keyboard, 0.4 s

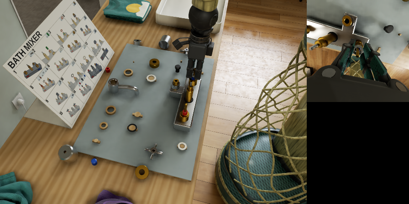R 152 687 702, 1 100 0, 26 0 97, 24. Camera 797, 0 78 63, 100 0 0

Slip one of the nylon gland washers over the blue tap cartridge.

> f1 s1 x24
